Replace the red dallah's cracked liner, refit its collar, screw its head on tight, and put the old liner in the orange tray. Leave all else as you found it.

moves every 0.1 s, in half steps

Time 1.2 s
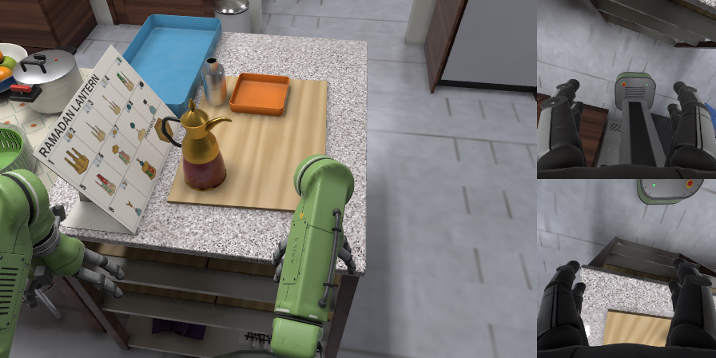C549 R519689354500600500401500489126t518426647i518574647m482574647r482426647e502645281 L409677337500600500599500511126t518574647i518426647m482426647r482574647e400642265

R499498498 L499498498
B500499501
B499497503
B498493506
B497489509
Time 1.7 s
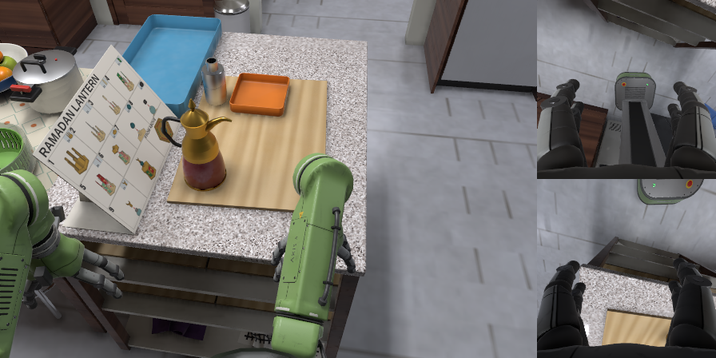C549 R519689355500600500401500488126t518426647i518574647m482574647r482426647e502645282 L409677336500600500599500512126t518574647i518426647m482426647r482574647e401642265

B496485512
B495482514
B494478517
B493475520
L501500497 B492471524
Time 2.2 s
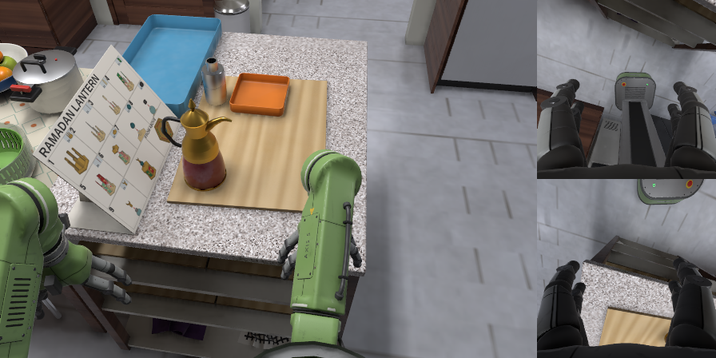C549 R522689357500600500402500482126t518426647i518574647m482574647r482426647e510645283 L415677332500600500598500518126t518574647i518426647m482426647r482574647e409642261

B492468526
B491464529
B490461531
B489458534
B489456536
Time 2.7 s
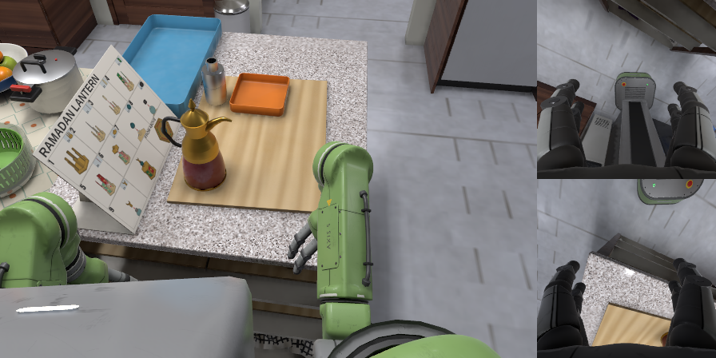C549 R528689362500600500404500471126t518426647i518574647m482574647r482426647e523645287 L423677325500600500596500529126t518574647i518426647m482426647r482574647e425642254

B489453539
B488450541
B487447543
B486444545
B486442547
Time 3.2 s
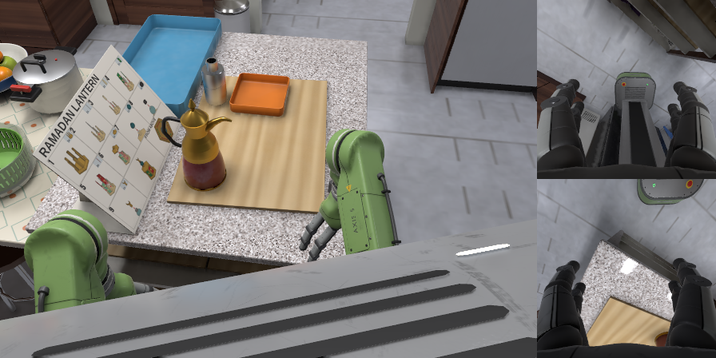C549 R534689370500600500410500457126t518426647i518574647m482574647r482426647e540645295 L436677318500600500590500543126t518574647i518426647m482426647r482574647e449642248

B486440549
B486438550
B485436551
B484434553
B484433555
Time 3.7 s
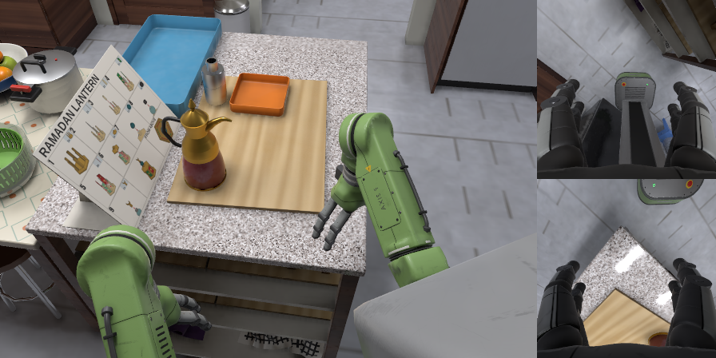C549 R540689381500600500419500441126t518426647i518574647m482574647r482426647e560645308 L454677312500600500581500559126t518574647i518426647m482426647r482574647e478642245

B484431556
B484430556
B484429557
B484429558
B484428559
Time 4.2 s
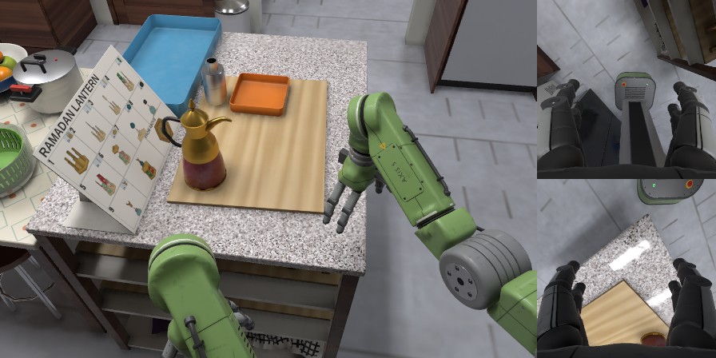C549 R544689394500600500433500426126t518426647i518574647m482574647r482426647e578645327 L474677309500600500567500574126t518574647i518426647m482426647r482574647e511642248

B484427559
B484427558
B483427558
B483428559
B483428559
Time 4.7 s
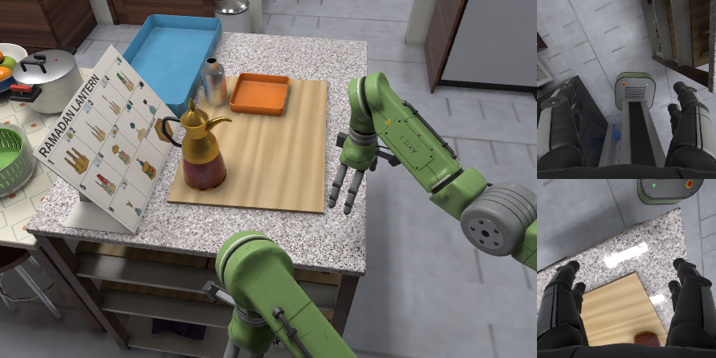C549 R546689408500600500450500413126t518426647i518574647m482574647r482426647e593645349 L495677310500600500550500587126t518574647i518426647m482426647r482574647e544642259

B484429558
B484429557
B484430556
B484431555
B484433555
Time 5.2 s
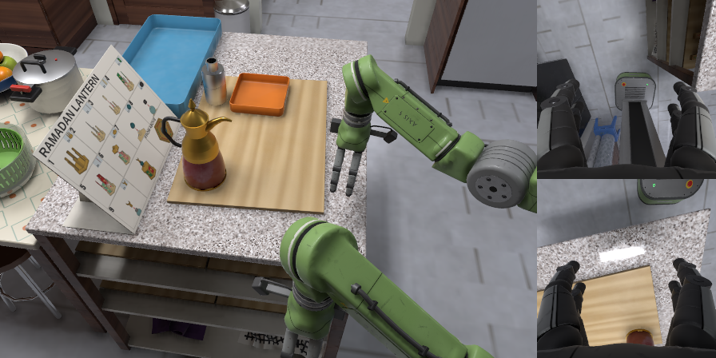C549 R544689422500600500469500405126t518426647i518574647m482574647r482426647e603645374 L515677316500600500531500595126t518574647i518426647m482426647r482574647e573642275

B485434554
B485436552
B486438550
B486440549
B486441547
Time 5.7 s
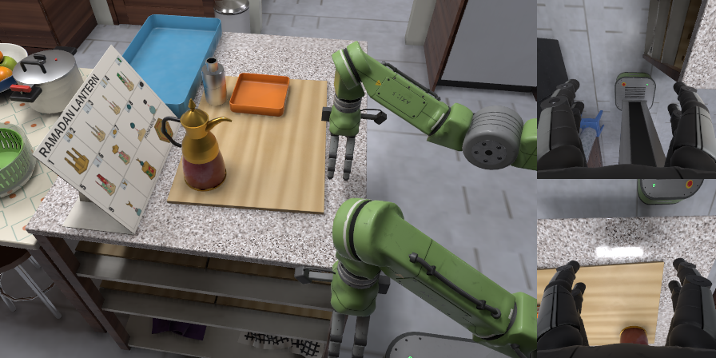C549 R540689434500600500487500401126t518426647i518574647m482574647r482426647e606645397 L531677324500600500513500599126t518574647i518426647m482426647r482574647e596642295

B486444545
B487447543
B488450541
B488452539
B489455537
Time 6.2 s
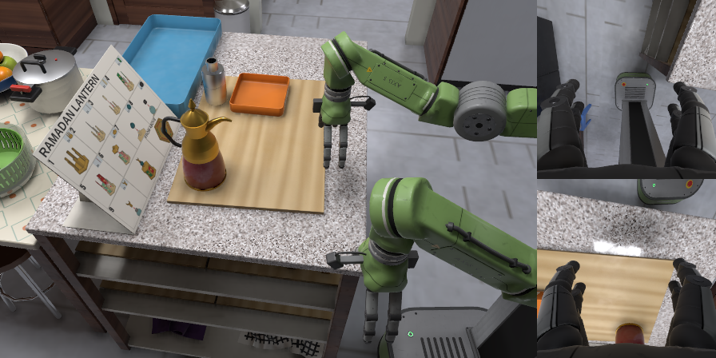C549 R536689443500600500502500400126t518426647i518574647m482574647r482426647e607645417 L543677333500600500498500600126t518574647i518426647m482426647r482574647e612642314

B489458534
B490461532
B491464529
B492467526
B492471523
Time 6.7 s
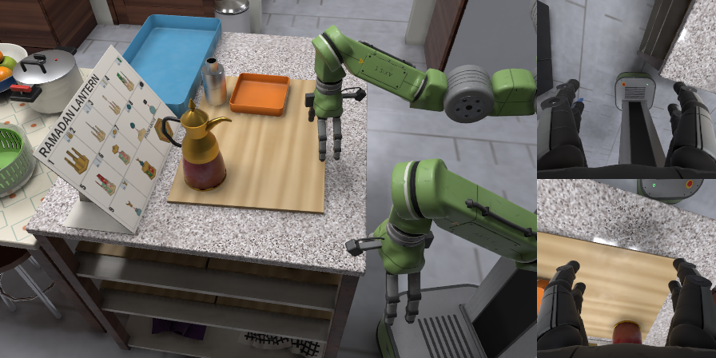C549 R532689449500600500512500401126t518426647i518574647m482574647r482426647e605645432 L551677340500600500488500599126t518574647i518426647m482426647r482574647e621642330

B493475521
B494478519
B495481515
B496485512
B497489509
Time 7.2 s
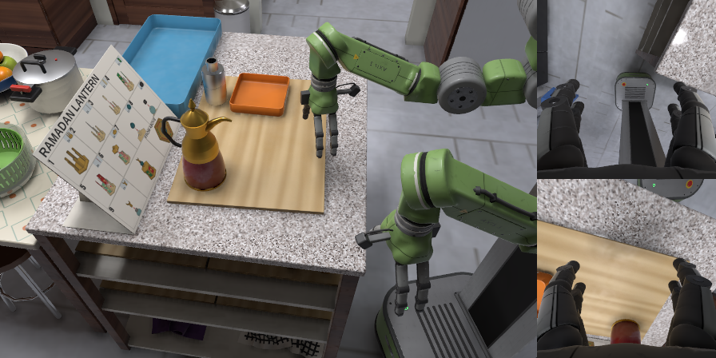C549 R529689452500600500518500402126t518426647i518574647m482574647r482426647e603645439 L554677344500600500482500598126t518574647i518426647m482426647r482574647e626642339

B498493507
B499496503
R503498497
hold
hold
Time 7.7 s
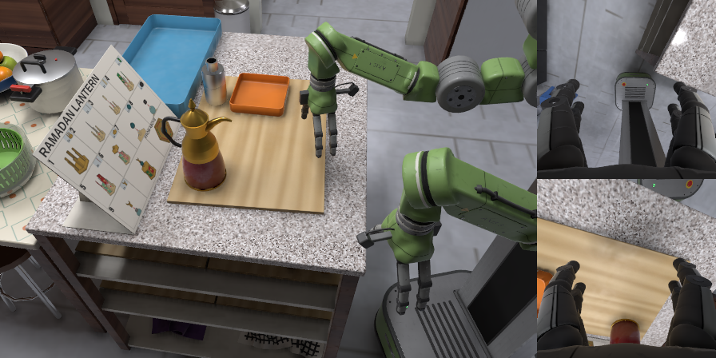C549 R529689452500600500519500402126t518426647i518574647m482574647r482426647e603645441 L555677345500600500481500598126t518574647i518426647m482426647r482574647e627642341

hold
hold
R503500501 L503500501
R502510499e498512501 L502510499e498512501
R502528499e498528501 L502528499e498528501
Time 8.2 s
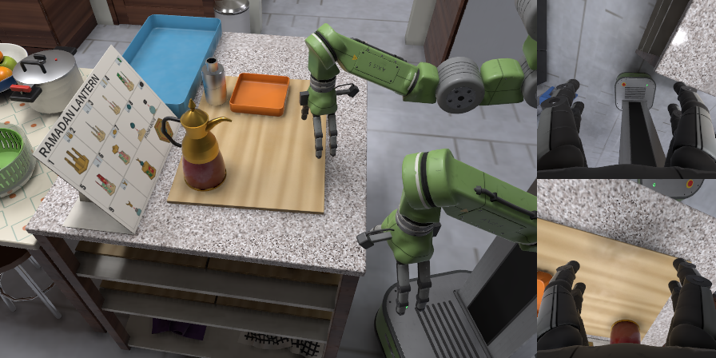C549 R529691452500600500519500402126t518426647i518574647m482574647r482426647e603646441 L555678345500600500481500598126t518574647i518426647m482426647r482574647e627643341

R502540499e498542501 L502542499e498542501
R502542499e498544501 L502542499e498544501
R502534499e498538501 L502534499e498536501
R502518499 L502518499
hold
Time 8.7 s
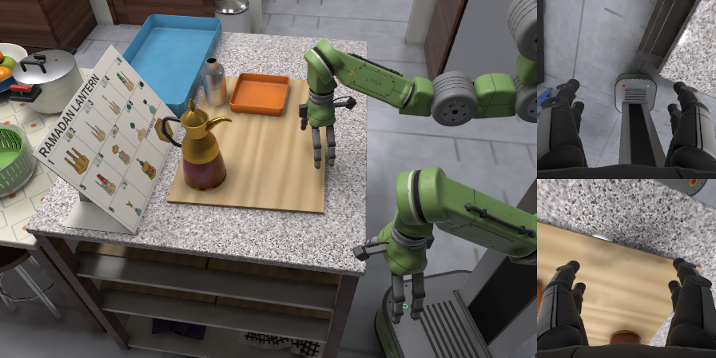C549 R529699452500600500519500402126t518426647i518574647m482574647r482426647e603655441 L555687345500600500481500598126t518574647i518426647m482426647r482574647e627652341

hold
hold
hold
R496484495500502500500t500502500i500499500m500499500r500501500 L494510511492504507500
R489470487500504500500t500507500i500493500m500493500r500507500 L482522526485508517500
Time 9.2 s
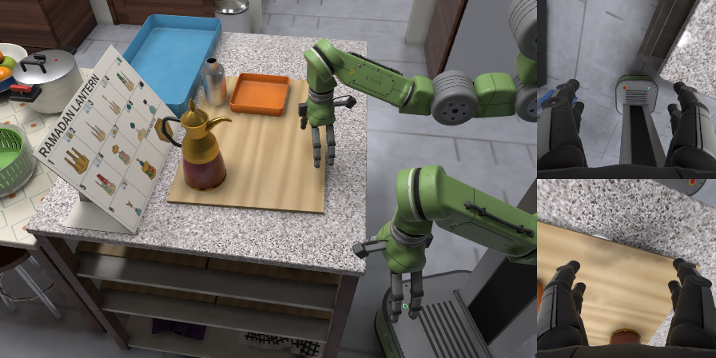C549 R528697452500600500518500402126t518428647i518573647m482573647r482427647e602655441 L554688346497600497483503598126t518574647i518426647m482426647r482574647e627653341

R474454478501506502500t500512500i500488500m500488500r500512500 L469534542476510531500
R464446469500510500500t500511500i500489500m500489500r500511500 L459540555472512543500e522576524
R452438461500514500500t500508499i500490499m500490499r500510499 L450542565474510553500
R448436456500518500500t500506500i500489500m500489500r500511500 L443540569481508561500
R446434455500518500500t500505500i500489500m500489500r500511500 L445534569489506566500
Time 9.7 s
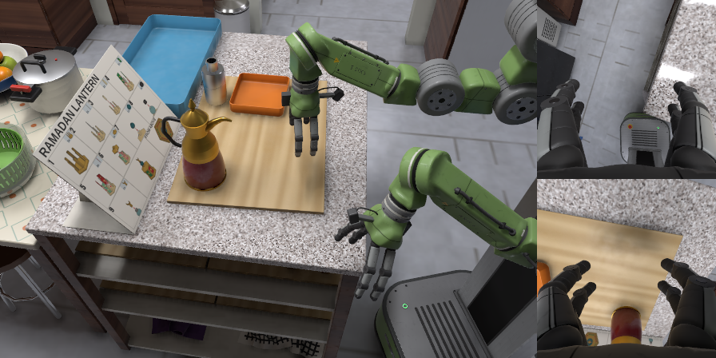C549 R517683443500600500506500400096t518443647i518555647m482555647r482445647e591646439 L540698361456587479486517598126t518574647i518426647m482426647r482574647e632672346

R446434455498518501500t500506500i500490500m500490500r500510500 L450534565496504568500
R448434454499518503500t500507500i500496500m500496500r500504500e444440483 L453528557501504568500e534536493
R448434454501520502500t500508500i500496500m500496500r500504500 L455524550505506569500
R448434456501520502500t500500501i500494500m500494500r500506500 L456520541508512570500
R448434456499522503500t500510500i500477497m500477497r500523497 L459516538510518569500
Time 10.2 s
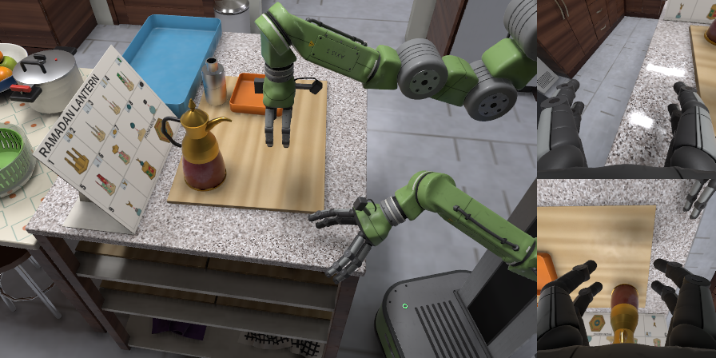C549 R502667432501600500489500401078t518450647i518544647m482544647r482456647e576631435 L526703375414548484484504599126t518574647i518426647m482426647r482574647e644683343

R448432456499522503500t500501500i500500499m500500499r500501500 L460506539508526565500
R446432456501520502500t500503499i500506500m500506500r500494500 L462500545509534561500
R446432456501520502500 L465496554507544551500
R449434458499520503500 L468494562507552540500
R460444464499516503500 L475496557502550523500
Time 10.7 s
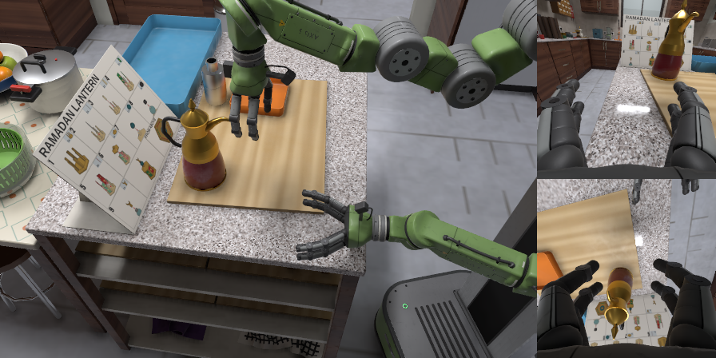C549 R488650421501600500471501404075t518454646i518546646m482546646r482454646e561615429 L516701389402506519519496598126t518574647i518426647m482426647r482574647e646689341

R470458473499512503500 L480502547498546507500
R476466477499510503500 L479498540497540503500
R480470482499506503500 L478494526496532500500
R486478486501504502500 L479494512491524493500
R490484491500504500500 L481494501489520489500
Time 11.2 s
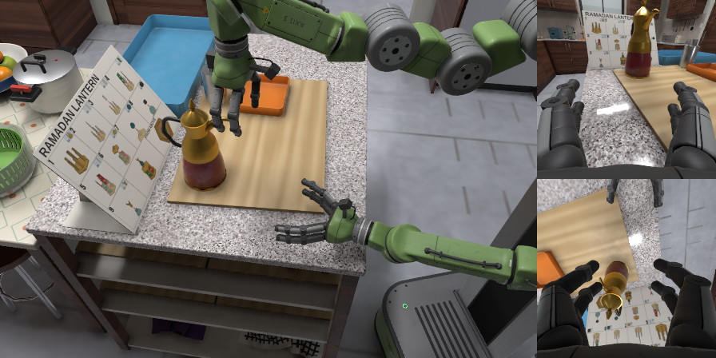C549 R481643416500600500464501407075t518454646i518546646m482546646r482454646e554607426 L511701398412509546546500589126t518574647i518426647m482426647r482574647e638678344

R495488493 L487496499492514490500
hold
L500498500499502498500
hold
hold
hold
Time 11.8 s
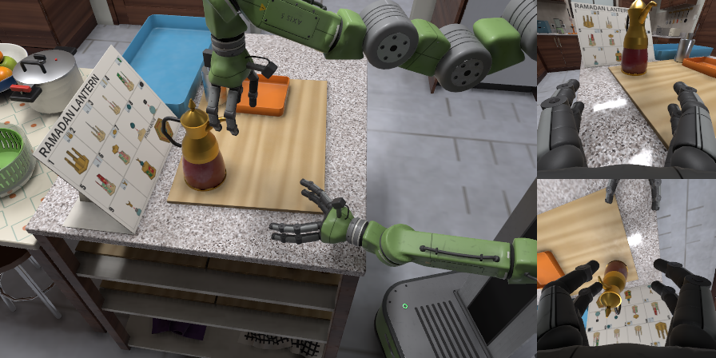C549 R481642416500600500463500407075t518454646i518546646m482546646r482454646e553605426 L510701398414514550550500586126t518574647i518426647m482426647r482574647e634669344

hold
R506498498 L503498497
hold
hold
R506498500
hold
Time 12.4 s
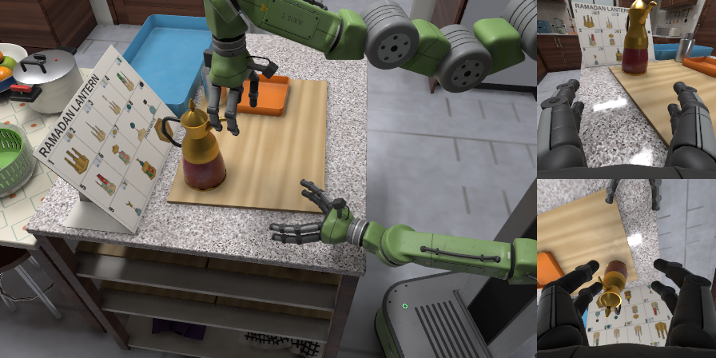C549 R481642416500600500464500407075t518454646i518546646m482546646r482454646e553605426 L510701398414514550550500587126t518574647i518426647m482426647r482574647e634669344

hold
B502497500
B504494500
B504494500
hold
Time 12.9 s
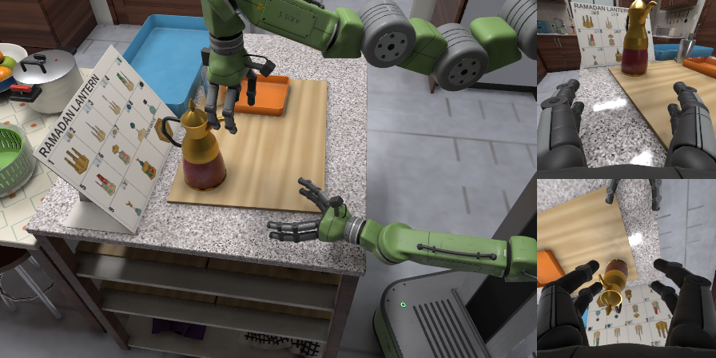C549 R479642417501600500464500407075t518454646i518546646m482546646r482454646e552605427 L508701399414514550550500587126t518574647i518426647m482426647r482574647e633669346

B501499500
R507496497501502502500 L506496498 B501499500
R509494494 B502498500
B503497500
B503495500
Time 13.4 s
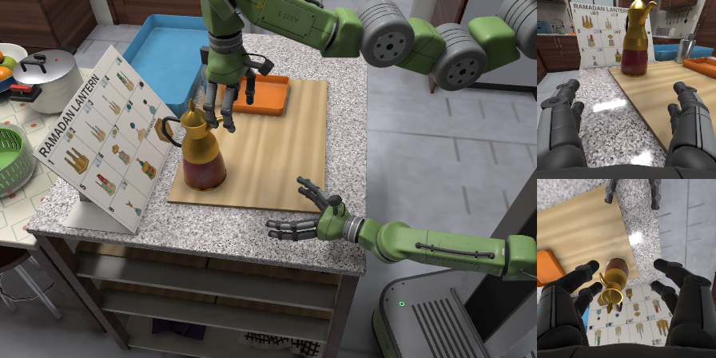C549 R479642417500600500463500407075t518454646i518546646m482546646r482454646e551606428 L507700400414513550550500587126t518574647i518426647m482426647r482574647e632669347

B504494500
B504494500
B505494500
B505493500
B506492500
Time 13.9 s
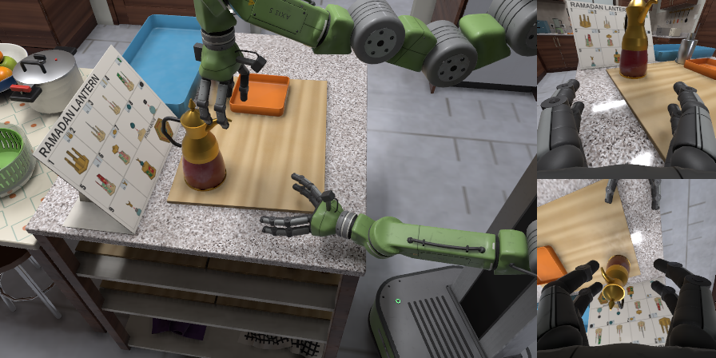C549 R475642421500600500463500407075t518454646i518546646m482546646r482454646e548606431 L504701403414514550550500587126t518574647i518426647m482426647r482574647e629669349

B506492500
B506492499
B506491499
B506491500
B507491500
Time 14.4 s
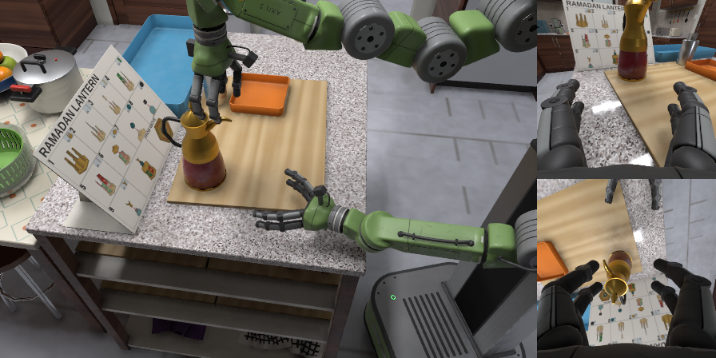C549 R471642425500600500463500407075t518454646i518546646m482546646r482454646e544606434 L500701407414514550550500586126t518574647i518426647m482426647r482574647e625669353

B507491500
B507490500
B506491500
B506491500
B506492500
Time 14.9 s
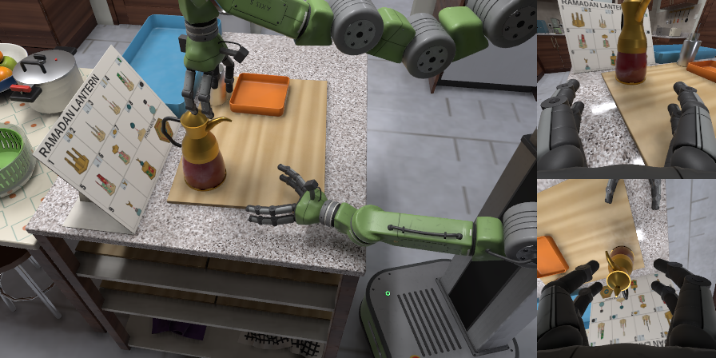C549 R467642429500600500463500407075t518454646i518546646m482546646r482454646e540606438 L496701411414514550550500586126t518574647i518426647m482426647r482574647e621669357

B506492500
B506493500
B505493500
B504493500
B504494499
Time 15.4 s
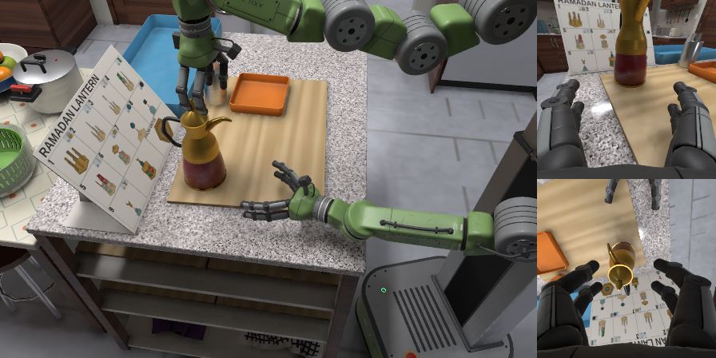C549 R464642432500600500463500407075t518454646i518546646m482546646r482454646e536606442 L493701414414514550550500586126t518574647i518426647m482426647r482574647e617669360

B504495500
B503496500
B502496500
B502497500
hold
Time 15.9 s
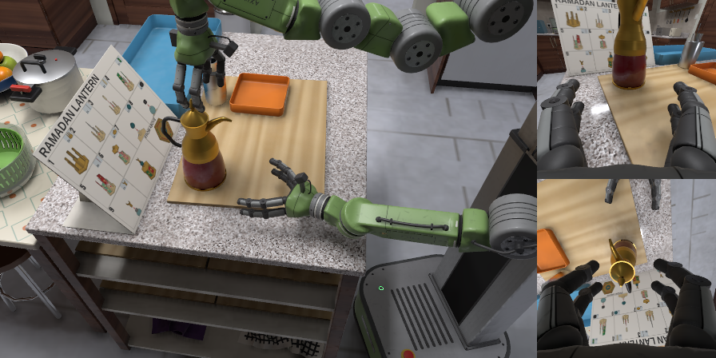C549 R462642434500600500463500407075t518454646i518546646m482546646r482454646e535606444 L491701416414514550550500586126t518574647i518426647m482426647r482574647e615669362

hold
hold
B501500500
B501499500
B501498500
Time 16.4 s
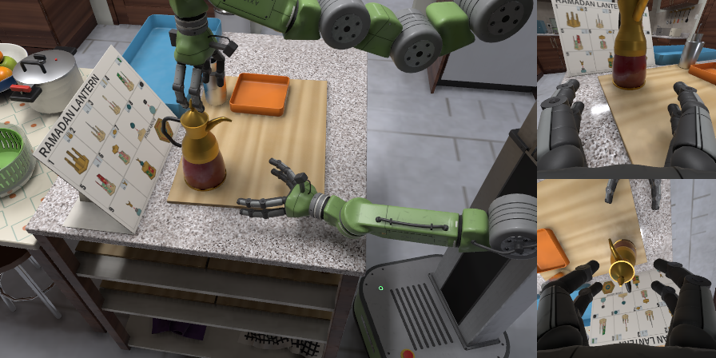C549 R462642434500600500463500407075t518454646i518546646m482546646r482454646e534606444 L491701416414514550550500586126t518574647i518426647m482426647r482574647e615669362

B501498500
B502497500
B502497499
B503496500
B503497500
